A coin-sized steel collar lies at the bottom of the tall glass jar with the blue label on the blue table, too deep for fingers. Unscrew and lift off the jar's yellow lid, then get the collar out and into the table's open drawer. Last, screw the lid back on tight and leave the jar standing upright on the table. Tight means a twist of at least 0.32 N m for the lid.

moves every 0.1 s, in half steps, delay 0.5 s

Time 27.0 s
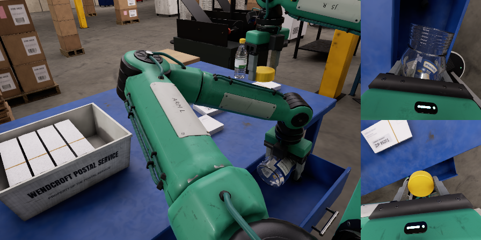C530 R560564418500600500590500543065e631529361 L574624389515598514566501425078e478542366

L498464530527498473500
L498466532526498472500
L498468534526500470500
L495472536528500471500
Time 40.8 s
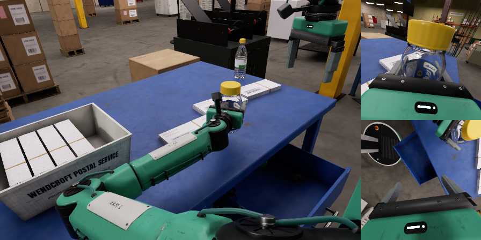C530 R585555396499600501465499594110e660495339 L539597446532500595595500468078e449603336

R505498497 L422492549500460500500
L422494547500460500500
L421494544500460500500
L423494545500460500500
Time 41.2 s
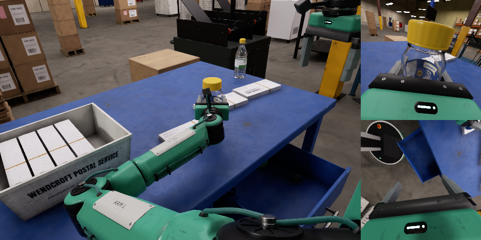C530 R588553393500600500465500594110e662494338 L522597457503500600600500497078e453605339

L423494545500460502500
L423494545500460502500
L423492545500460500500
L425494541500460500500
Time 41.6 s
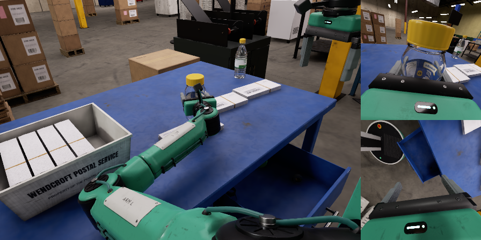C530 R588553393500600500465500594110e663494338 L505597468474500597597500526078e459606345

L432500536500464500500
L444508528500470500500
L464526518500480500500
L484536509500490500500
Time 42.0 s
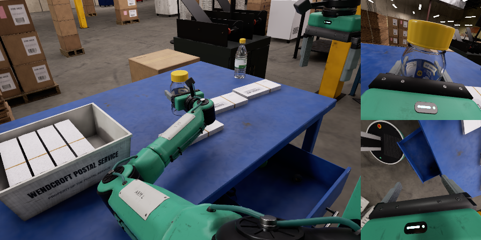C530 R588553393500600500465500594110e663494338 L485597479444500583583500556078e469605353

L496538501500496500500
L500530498
L503518496
L503506496
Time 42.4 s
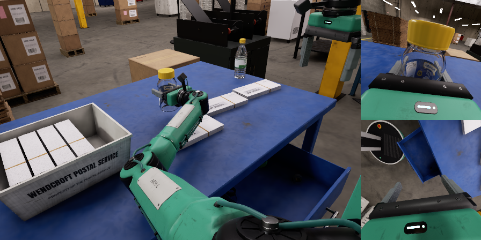C530 R588553393500600500465500594110e663494337 L473599486428500570570500572078e480603361

hold
L502498498
hold
hold
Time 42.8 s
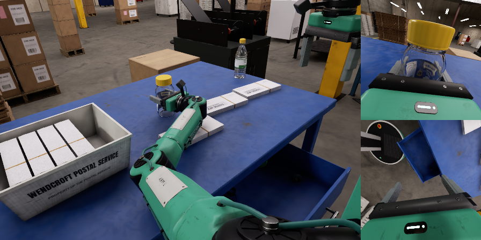C530 R588553393500600500465500594110e663494337 L472607487426500568568500574078e482605361

L503498496500500500533
hold
hold
hold
L505496495
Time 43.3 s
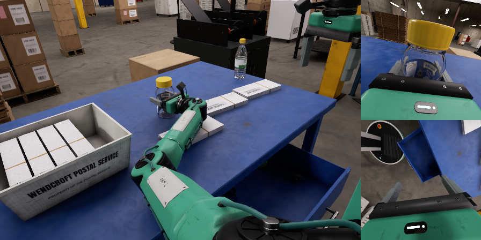C530 R588553393500600500465500594110e663494338 L472608487426500568568500574078e483605361

L512494488
L525492476
L537490464
L547486454
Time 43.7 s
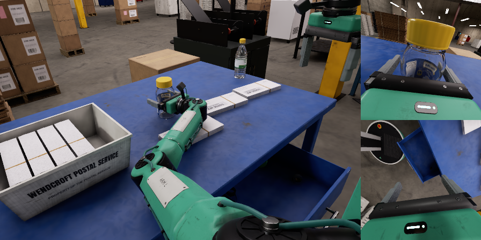C530 R588553393500600500465500594110e663494338 L472608487426500568568500574110e482605361

L554482449
L559476448
L559468446
L557458447
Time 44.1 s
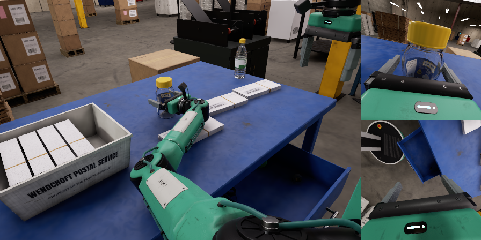C530 R588553393500600500465500594110e663494338 L476607484426500568568500574110e481607359

L552454453
L542460461
L529470473
L517482483
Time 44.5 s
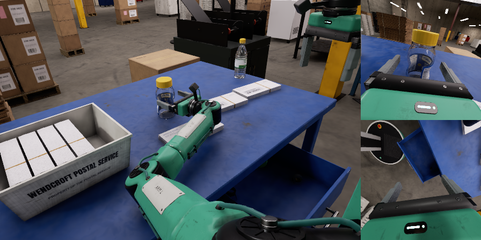C530 R588553393500600500465500594110e663494338 L487604473427500568568500573110e478610356

hold
L503496496
hold
hold
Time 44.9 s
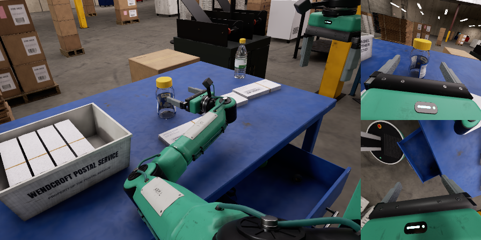C530 R588553393500600500465500594110e662494338 L497595464427500568568500573110e478610356

hold
hold
hold
hold
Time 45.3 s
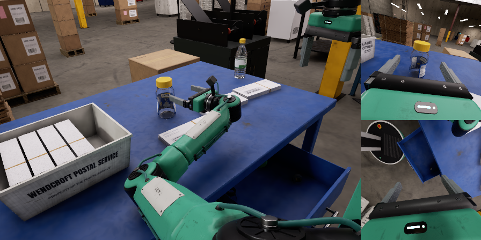C530 R588553393500600500465500594110e662494338 L498594463426500568568500574110e478610356

hold
hold
hold
hold
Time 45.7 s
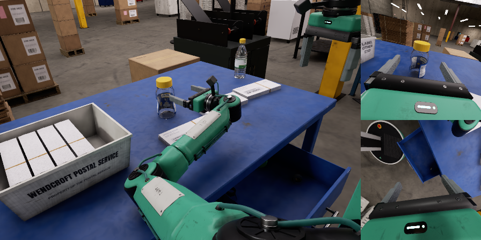C530 R588553393500600500465500594110e663494338 L498594463426500568568500574110e478610356

hold
hold
hold
hold
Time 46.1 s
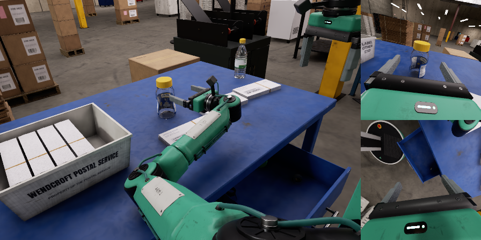C530 R588553393500600500465500594110e663494338 L498594463426500568568500574110e478610356

done
